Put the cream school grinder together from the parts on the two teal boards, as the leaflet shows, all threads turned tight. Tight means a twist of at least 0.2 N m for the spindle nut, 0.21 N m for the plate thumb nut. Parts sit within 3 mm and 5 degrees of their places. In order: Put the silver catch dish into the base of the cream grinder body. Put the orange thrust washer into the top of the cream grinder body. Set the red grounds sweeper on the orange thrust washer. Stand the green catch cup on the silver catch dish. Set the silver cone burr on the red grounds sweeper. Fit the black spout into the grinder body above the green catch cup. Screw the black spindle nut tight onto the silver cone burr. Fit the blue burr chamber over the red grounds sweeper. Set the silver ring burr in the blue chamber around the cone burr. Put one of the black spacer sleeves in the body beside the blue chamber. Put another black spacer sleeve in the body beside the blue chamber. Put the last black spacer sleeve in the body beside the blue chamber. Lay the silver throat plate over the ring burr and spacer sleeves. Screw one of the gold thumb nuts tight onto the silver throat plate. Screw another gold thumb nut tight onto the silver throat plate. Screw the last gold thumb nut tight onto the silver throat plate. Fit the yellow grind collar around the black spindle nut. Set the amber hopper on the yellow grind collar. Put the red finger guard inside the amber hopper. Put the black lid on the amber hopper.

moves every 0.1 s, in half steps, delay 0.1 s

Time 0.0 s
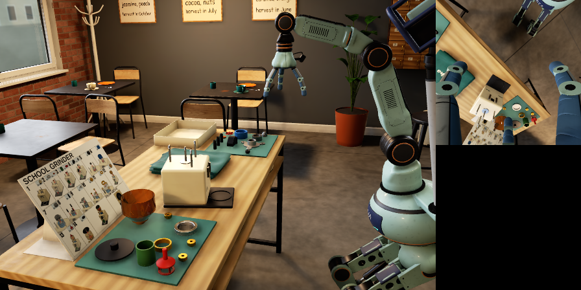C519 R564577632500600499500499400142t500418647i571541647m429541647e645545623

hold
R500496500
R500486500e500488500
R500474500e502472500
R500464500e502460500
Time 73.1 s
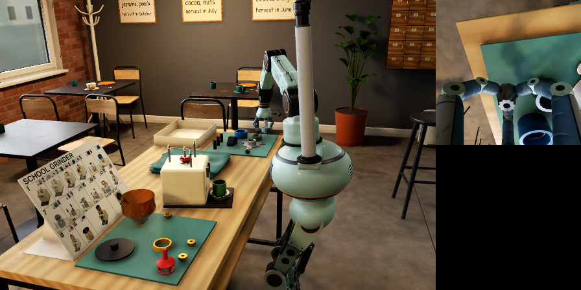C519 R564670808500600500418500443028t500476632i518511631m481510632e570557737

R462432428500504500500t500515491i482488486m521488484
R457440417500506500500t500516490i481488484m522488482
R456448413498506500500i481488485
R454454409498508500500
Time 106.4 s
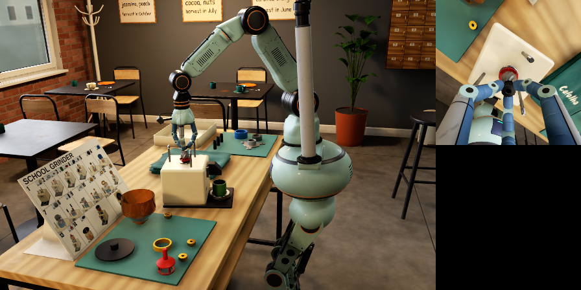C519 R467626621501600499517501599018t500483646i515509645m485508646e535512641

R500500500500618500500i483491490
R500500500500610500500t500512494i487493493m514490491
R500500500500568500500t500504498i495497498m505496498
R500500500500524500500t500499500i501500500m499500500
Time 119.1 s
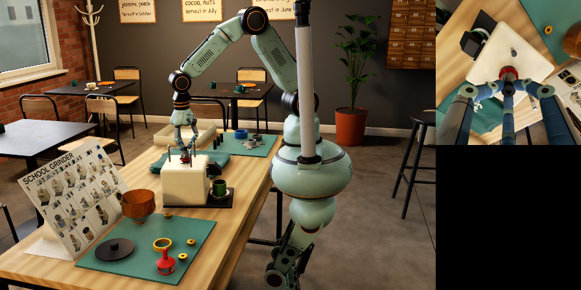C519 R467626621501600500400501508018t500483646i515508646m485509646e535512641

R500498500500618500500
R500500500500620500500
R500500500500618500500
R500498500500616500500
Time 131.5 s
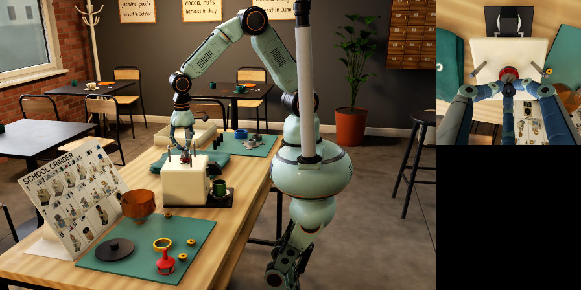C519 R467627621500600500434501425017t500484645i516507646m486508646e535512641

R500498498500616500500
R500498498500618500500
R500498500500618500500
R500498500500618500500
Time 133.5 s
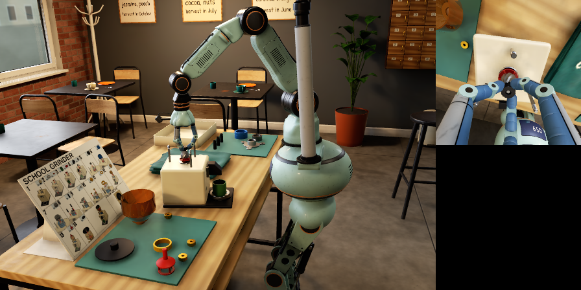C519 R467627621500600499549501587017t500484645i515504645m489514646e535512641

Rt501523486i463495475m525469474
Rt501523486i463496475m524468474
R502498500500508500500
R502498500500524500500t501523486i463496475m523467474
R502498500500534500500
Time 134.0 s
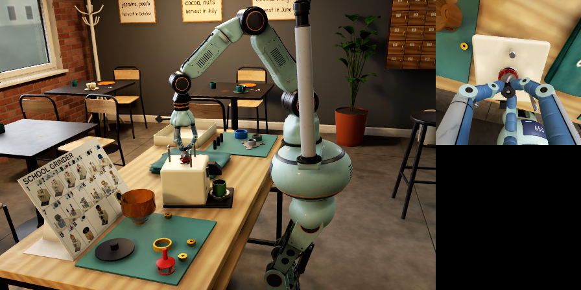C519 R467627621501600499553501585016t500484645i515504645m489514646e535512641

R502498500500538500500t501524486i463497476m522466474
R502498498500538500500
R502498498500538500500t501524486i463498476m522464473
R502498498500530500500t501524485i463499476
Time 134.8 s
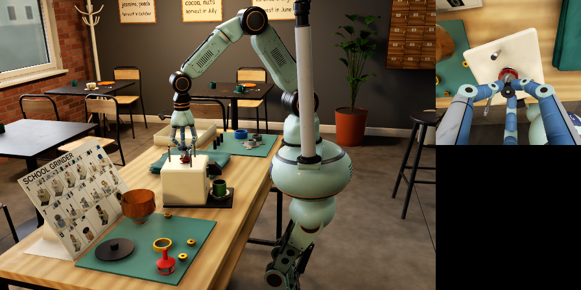C519 R467627621500600499580500561017t500484645i514505645m489514646e535512641

Rt501513494i479496489m515478487
Rt500501500i500499500m501500500
Rt500498500i502501500m498501500
Rt500497500i503502500m496501500
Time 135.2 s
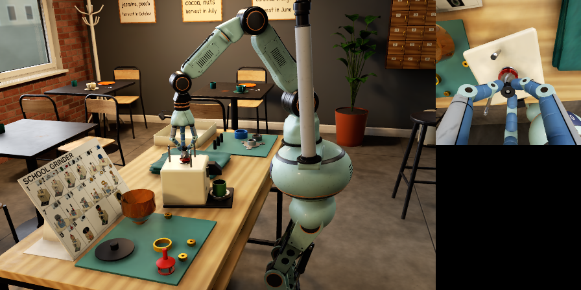C519 R467627621500600499580501560019t500482646i516505646m490515646e535512641

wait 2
Rt500500499i499501500m499500500
hold
R500492500t500501500
R500478500
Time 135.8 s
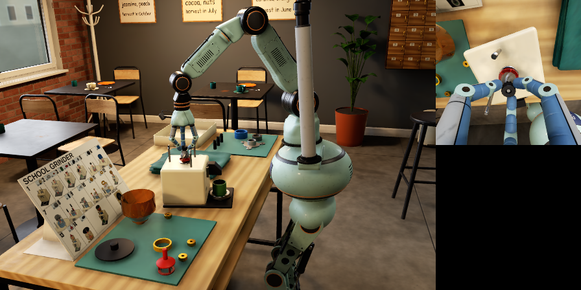C519 R467627621500600499580500560024t500480645i518507646m486515646e535512641

R503462508t500488501i511508500m487505500
R507452521t500474502i522515501m476509501
R516456546t500469501i526518501m471511501
R524468574
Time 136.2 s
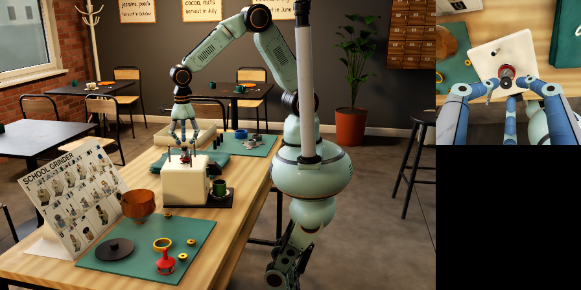C519 R468618624500600499580501560055t500463647i531516647m471521647e541508645

R530480591
R533490599
R535498600502498498500i502501500m498500500
R535506600502496498500t500499500
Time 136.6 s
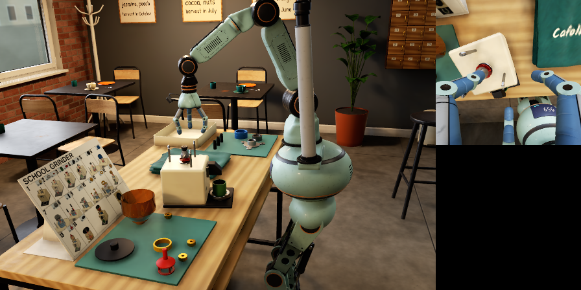C519 R475614644500600498580501560088t500448646i545526647m455527647e550504652

R534512602
R534516602502498500500
R533520599502496500500
R533524597
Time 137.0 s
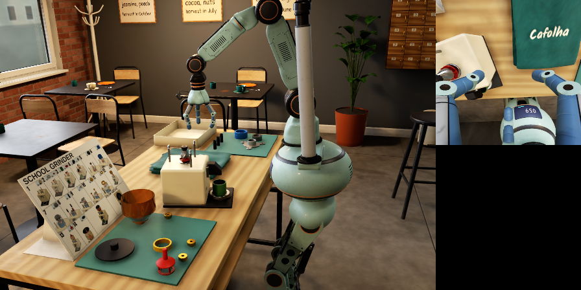C519 R482616664501600498579501562089t500447647i545526647m455526647e553503656

R533526599502496500500
R533528599
R533530597502498500500
R533530597502496500500
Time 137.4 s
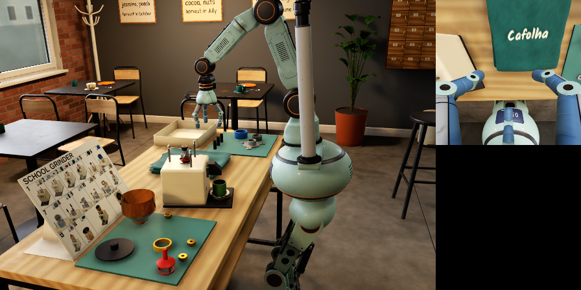C519 R490623688500600498577501564089t500447647i545526647m455526647e552505664

R533530597
R531532597502498500500
R531532597502496500500
R533532597502496500500
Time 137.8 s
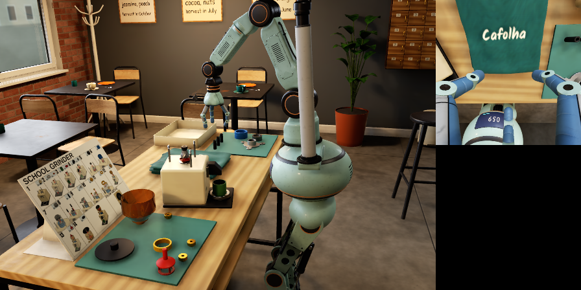C519 R497630709500600498575501566089t500447647i546526647m455526647e549508674

R533532597502496500500
R533532597
R531532595502498500500
R531532597502496500500
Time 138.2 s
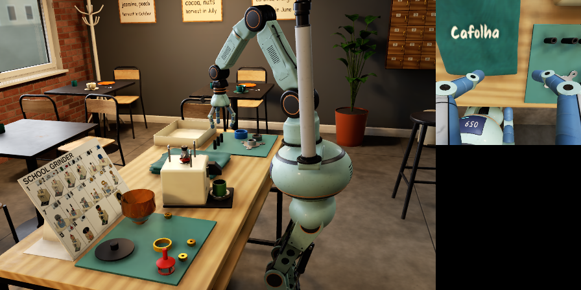C519 R505637730500600498574501568089t500447647i546526647m455526647e546514686

R533532599
R533532597502498500500
R533532595502496500500
R533532595
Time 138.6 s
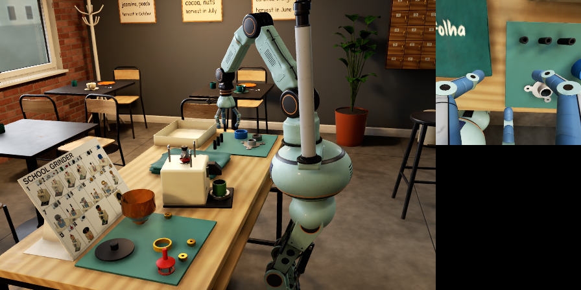C519 R512644752500600498572501569089t500447647i546526647m455526647e546522701

R531530595502498500500
R533530597502496500500
R533532595
R533532597502498500500
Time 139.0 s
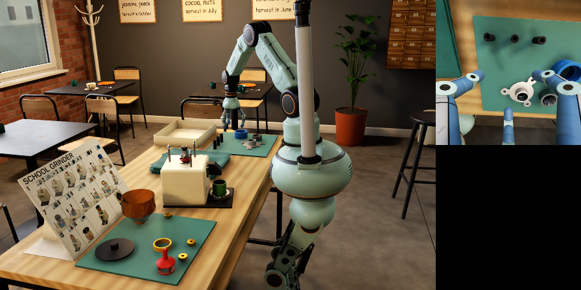C519 R519650771500600498570501571089t500447647i546526647m455526647e547530711

R533532597502498500500
R533532595
R530530593502498500500
R530528587
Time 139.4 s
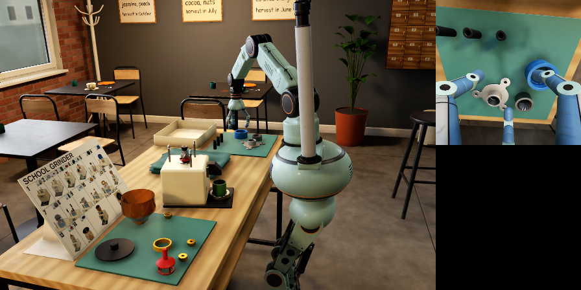C519 R526657792500600498569501572089t500447647i546526647m455526647e550545725

R524524572
R517518550
R510510529
R504502512
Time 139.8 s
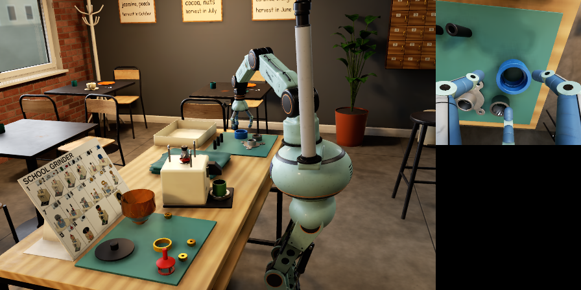C519 R531662807500600499569501573089t500447647i546526647m455526647e554560733

R500500502
hold
hold
R500512500
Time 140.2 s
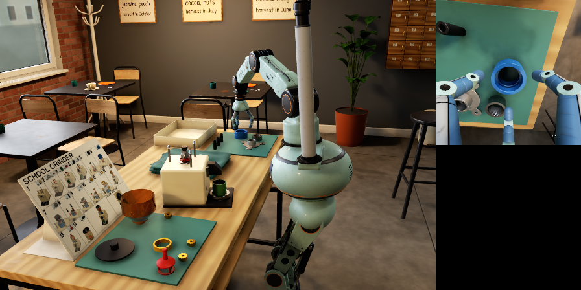C519 R532663809500600499569500573089t500447647i546526647m455526647e554561734

R498524500
R498536500
R500542500
R500538500
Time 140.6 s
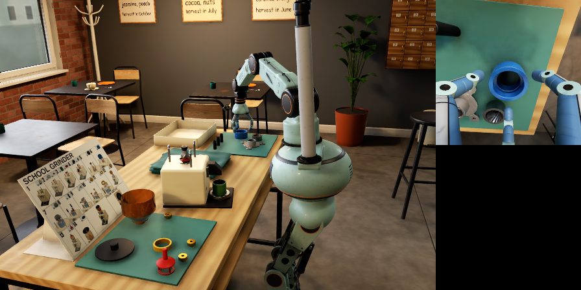C519 R532670809500600499569500573089t500447647i546526647m455526647e553566736

R500524502
R500512500
hold
hold
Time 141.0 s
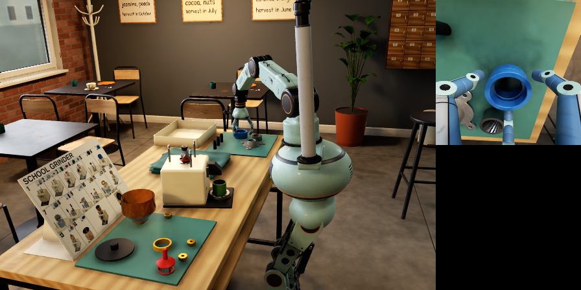C519 R532673809500600499569500573089t500447647i546526647m455526647e553568736

Rt500506500i495497500m505497500
Rt500512500i490494500m510494500
Rt500512500i490494500
Rt500512500i490494500m510494500
Rt500505499i493496498m507496498
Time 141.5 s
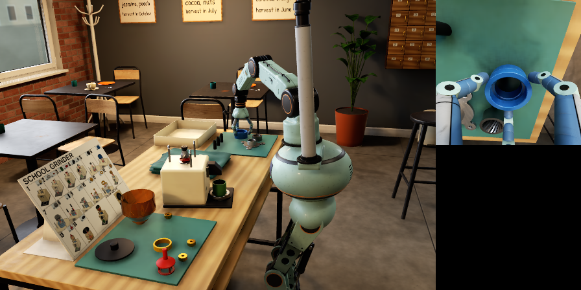C519 R532673809500600499569500573072t500456647i539522647m461522647e553568736

Rt500515496i480489494m521488494
Rt500525492i468482486m533481486
Rt500527491i465480485m535480485
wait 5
R500496500
hold
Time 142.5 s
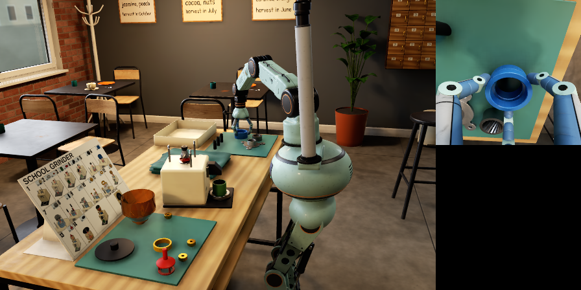C519 R532673809500600499569500573068t500459646i537521646m463522647e553568736

hold
hold
R500484500
R499466496
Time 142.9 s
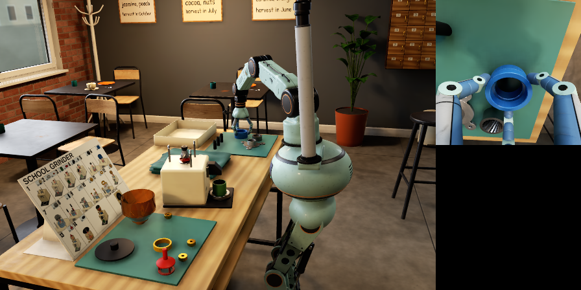C519 R532672809500600499569500573068t500459646i537521646m463522647e553567736

R496444484
R490430469
R481428448
R474434427498498500500
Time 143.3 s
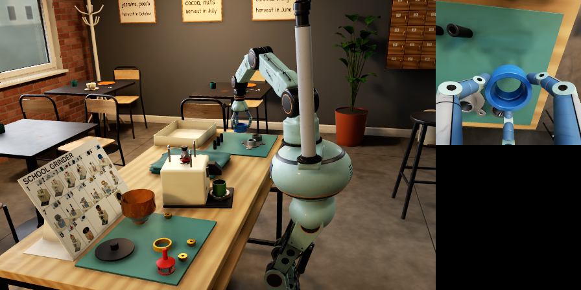C519 R529659802500600500569500573068t500459646i537521646m463522647e552553730

R470440413
R470450409
R468458407500498500500
R467462403
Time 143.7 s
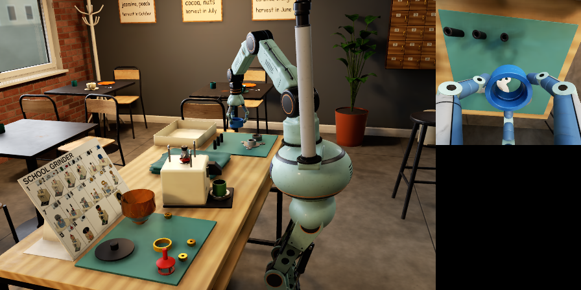C519 R523647783500600500568500574068t500459646i537521646m463522647e550534717

R467466401498498500500i466482486
R467468401498496500500
R467468403
R465468402498498498500
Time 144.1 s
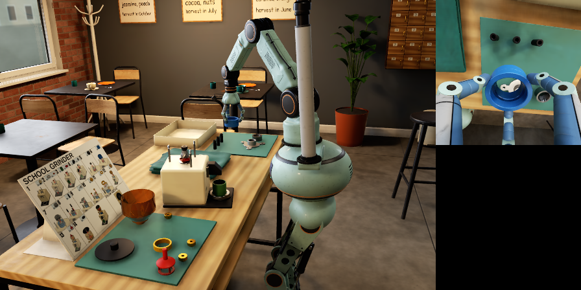C519 R515640761500600500566500575068t500459646i537521646m463522647e548522702

R465470404498498498500
R465470402498496500500
R467470401
R467470401498498500500
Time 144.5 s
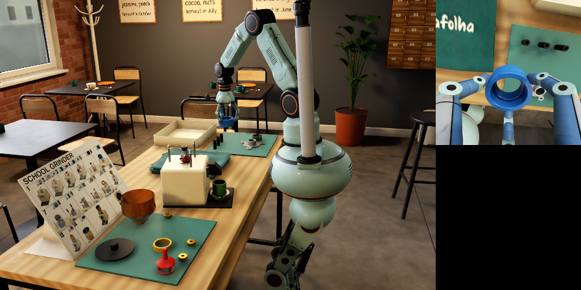C519 R509635743500600500565500576068t500459646i537522646m463522647e548515691

R467470401498498500500
R467470403498498500500
R465470406498498500500
R465470406498496500500
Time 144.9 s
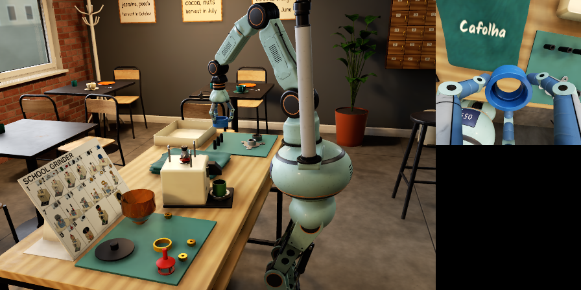C519 R500627718500600500563500577068t500459646i537522646m463522647e550508675

R467470403
R467470401498498500500
R465470402498498500500
R465470404498498500500
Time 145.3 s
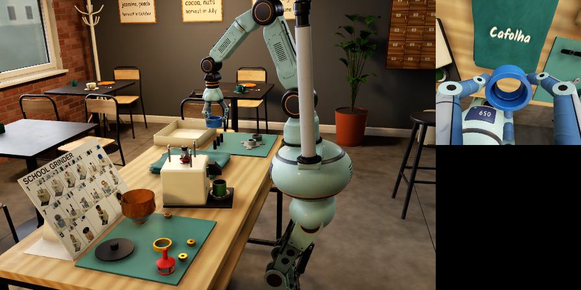C519 R493621697501600499562500579068t500459646i537522646m463522647e554504665

R465472402498498500500
R465474402498496500500
R465478402
R465480400498498500500
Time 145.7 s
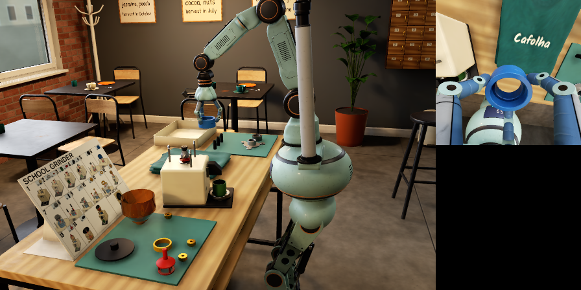C519 R486616675501600499560500580068t500459646i537522646m463522647e555503658

R463482400498498500500m535481485
R462484398498498500500
R465488400498498500500
R465492400498498500500
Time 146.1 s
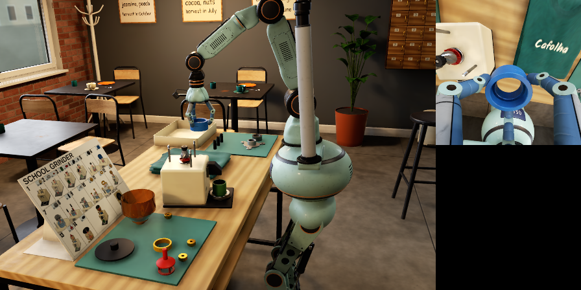C519 R478612653501600499559500581068t500459646i537522646m463522646e552503653

R462494398498498500500
R465496400
R467498405
R469502417
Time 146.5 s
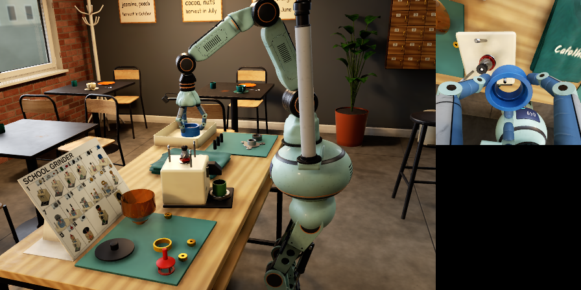C519 R471612631501600499558500582068t500459646i537522646m463522646e545506647

R478502436
R484502456
R491500481
R497500494500498500500
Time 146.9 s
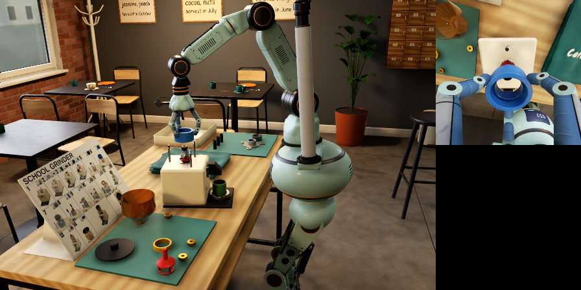C519 R467612620501600499558500582068t500459646i537522646m463522646e541509643

hold
hold
R500510502
R500522500
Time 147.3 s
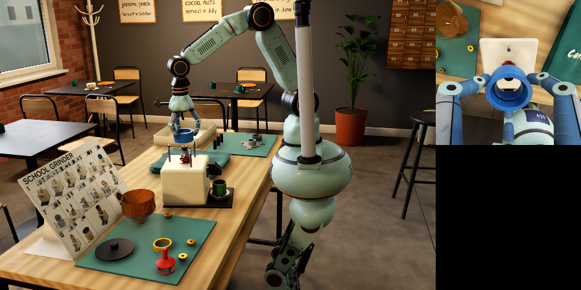C519 R467613620501600499557500582068t500459646i537522646m463522646e541509643

R500524500
R500522500
R500522500
R502526500
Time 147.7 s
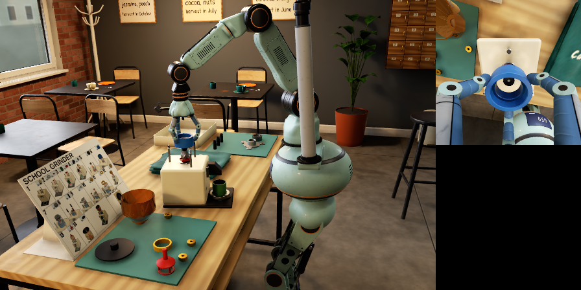C519 R467618620501600499557500582068t500459646i537522646m463522646e538510642

R500536500
R500548500
R500552500
R500548500
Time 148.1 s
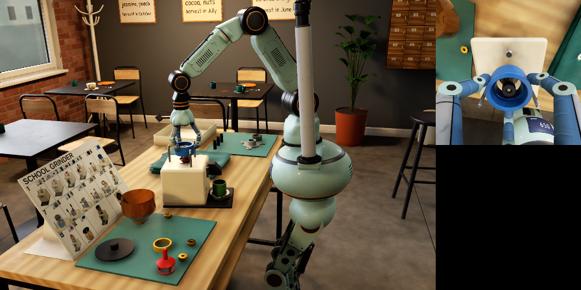C519 R467627620501600499557500582068t500459646i537522646m463522646e535512641

R500536500
R502526500
R502512500m536482485
hold
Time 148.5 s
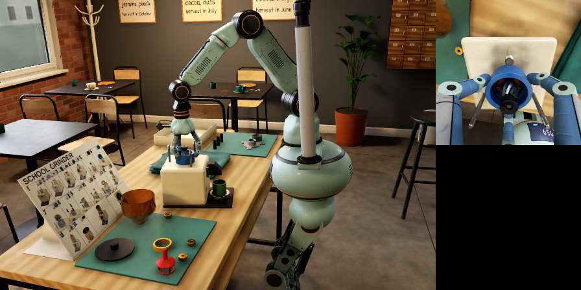C519 R467635620501600499557500582068t500459646i537522646m463522646e530515640

hold
R500500500t500513497i481490495m519490495
Rt500499500i499500500m500499500
Rt500498500i502501500m498501500
Rt500496500i503502500m497502500
Rt500493500i505503500m495503500
Rt500493500i506503500m494503500
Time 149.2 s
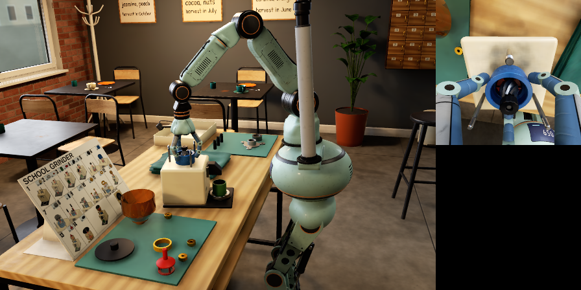C519 R467635620501600499557500582075t500456646i540523646m460524647e530515640

Ri503502500m497501500
Rt500498500
R500492500
R500476500
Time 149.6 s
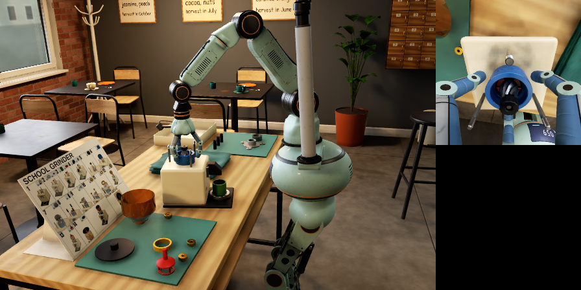C519 R467635620501600499557500582085t500450646i543525646m456525647e530515640

R500460502t500505501i496497500m504497500
R503448506
R511442525t500505500i496497500m504497500
R525438551t500503500i496498500m504498500
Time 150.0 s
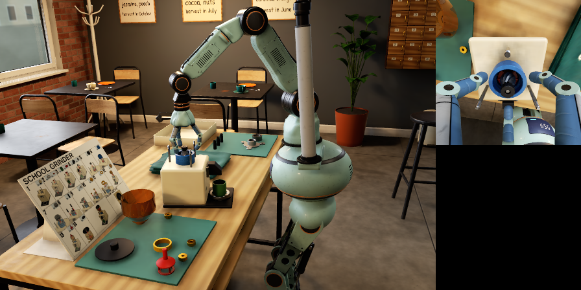C519 R468625621501600499557500582077t500454647i540523646m459523647e535512641

R536442574t500511498i486492497m514492497
R543450585t500504499i495497499m506497499
R544464591t500499500i502501500m498501500
R546478593
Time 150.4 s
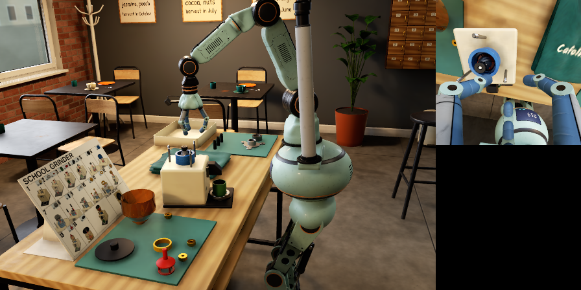C519 R477613641500600499557501582061t500460646i533519645m467519646e550504650

R547490595i505503501m495503501
R549500598
R549510598
R547518595
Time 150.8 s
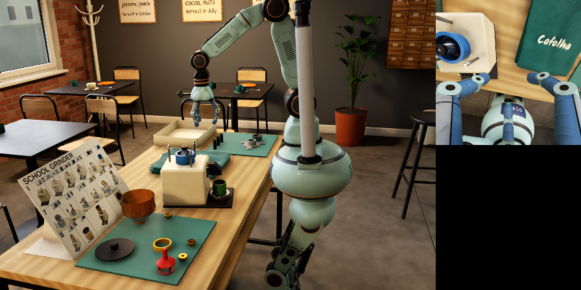C519 R486612659501600498557501582071t500457646i538522646m462522646e558502654

R545524595
R545528595
R546530593
R547534595
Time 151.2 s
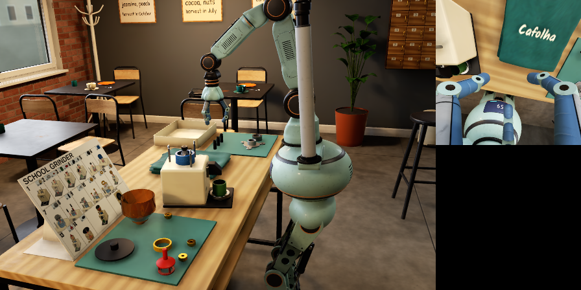C519 R498618682501600498557501582071t500457646i538522646m462522646e562501658

R545538595
R544540593
R544540591
R544540593
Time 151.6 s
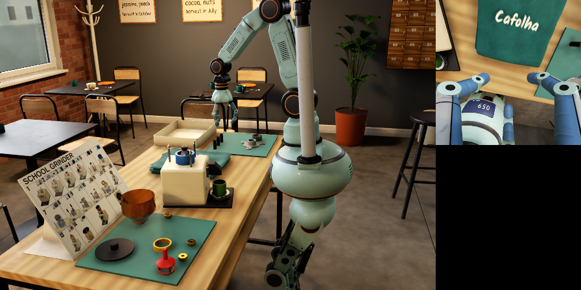C519 R506625700500600498557501582071t500457646i538522646m462522646e559502664

R547540595
R544540593
R544540593
R544540593
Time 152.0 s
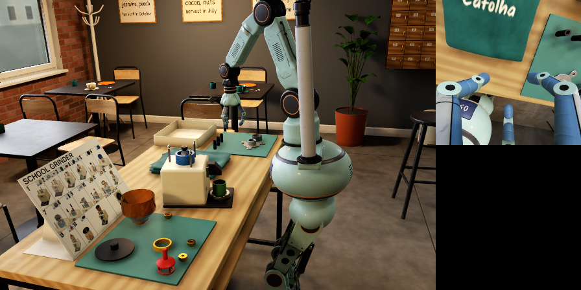C519 R518634723500600498557501582071t500457646i538522646m462522646e555507678

R544540593
R544540593
R544540591
R546540593
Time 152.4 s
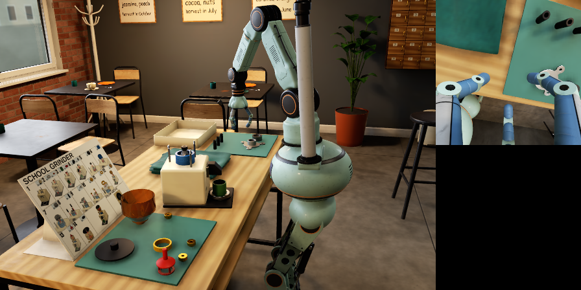C519 R527642740500600498557501582071t500457646i538522646m462522646e554512689

R544538593
R544538593
R546540593
R546540593
